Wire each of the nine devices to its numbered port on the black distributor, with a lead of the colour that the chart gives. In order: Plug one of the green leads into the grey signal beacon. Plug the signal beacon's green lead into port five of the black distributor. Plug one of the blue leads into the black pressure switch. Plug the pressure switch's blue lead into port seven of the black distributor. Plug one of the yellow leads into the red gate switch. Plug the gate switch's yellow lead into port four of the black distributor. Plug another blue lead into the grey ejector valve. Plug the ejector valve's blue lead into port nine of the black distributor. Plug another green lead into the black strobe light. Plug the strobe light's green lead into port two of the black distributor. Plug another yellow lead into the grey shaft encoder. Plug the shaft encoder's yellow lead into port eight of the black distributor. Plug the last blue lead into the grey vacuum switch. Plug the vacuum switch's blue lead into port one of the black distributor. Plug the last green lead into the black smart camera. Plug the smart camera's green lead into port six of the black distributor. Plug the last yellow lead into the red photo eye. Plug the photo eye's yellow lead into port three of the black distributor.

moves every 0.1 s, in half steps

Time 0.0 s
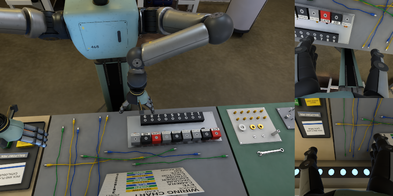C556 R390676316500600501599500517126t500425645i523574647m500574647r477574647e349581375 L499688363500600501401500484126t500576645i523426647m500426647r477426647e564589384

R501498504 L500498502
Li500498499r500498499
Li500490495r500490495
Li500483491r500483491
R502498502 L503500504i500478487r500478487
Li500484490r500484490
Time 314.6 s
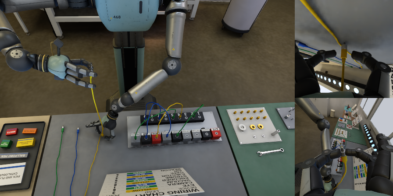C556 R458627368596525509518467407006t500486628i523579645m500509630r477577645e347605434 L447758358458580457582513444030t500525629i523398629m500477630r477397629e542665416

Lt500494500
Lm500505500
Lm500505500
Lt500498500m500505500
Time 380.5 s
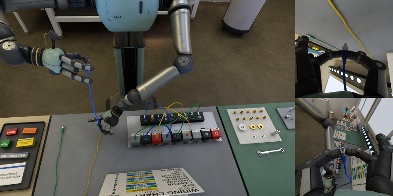C556 R457617367597523508515467407006t500486628i523578645m500509630r477579645e348604435 L448740359443575468566520428007t500515629i523417643m500491631r477416643e554653408

R492450500501502496500 L503408493500508498500t500488493i500502501m500519486e518446476
R491448498501502494500 L502406491500508498500t500490495i500503501m500517489e516444476
R493448497499502494500 L500406492498508498500t500489493i500503501m500519486e512446479
R494448499499502496500 L503406493498508498500t500490495m500517489e511446482
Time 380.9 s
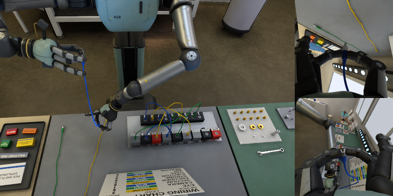C556 R455606365598519506513467407006t500486628i523578645m500509630r477579645e347603436 L448720357442576470562518424007t500515629i523421644m500491631r477416643e559642404

R494446501499502496500 L503406493498508498500t500491495i500503501m500516490e509446484
R494448499501502496500 L503408493500508498500t500492496m500514491e507448486
R492448500501502494500 L503406493500506500500e501446485
R492448500501502494500 L502404491498506500500t500491495i500499500m500516490
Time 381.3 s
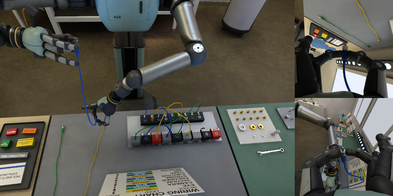C556 R453595365599516505510467406006t500486628i523578645m500509630r477579645e347602436 L449700355441576473558517421007t500515629i523423645m500491631r477416643e561630401

R494452499 L503412493498508498500t500492496i500499500m500514491
R498470500500500498500 L504446497
hold
hold
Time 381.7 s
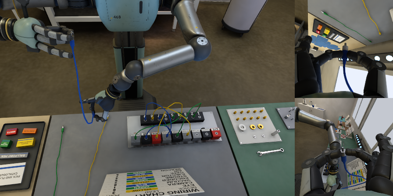C556 R452588364599514504509467406006t500486628i523578645m500509630r477579645e347601436 L449688354441576474556516418007t500515629i523422645m500491631r477416643e562623399

L500498502
R503498504
hold
R503498505
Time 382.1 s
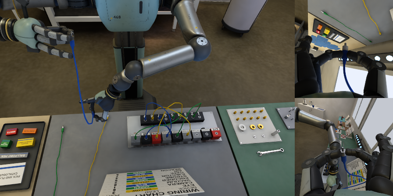C556 R452589364599514504509467406006t500486628i523578645m500509630r477579645e347601436 L449688354441576474556516418007t500515629i523422645m500491631r477416643e561623399

R505498505
hold
hold
hold
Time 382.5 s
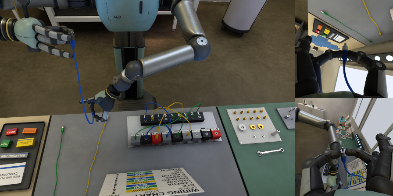C556 R452589364599514504509467406006t500486628i523578645m500509630r477579645e347601436 L449688354441576474556516418007t500515629i523422645m500491631r477416643e561623399

hold
hold
B500504500
B500515500
B500530499
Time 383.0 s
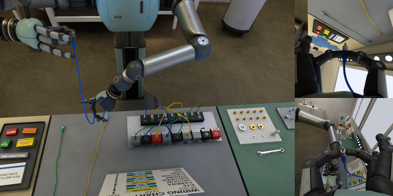C556 R454589364599513504509467406006t500486628i523578645m500509630r477579645e350601436 L451689354441577474556515418007t500515629i523422645m500491631r477416643e564623400

B500544499
B500553500
B500556500
B500555500
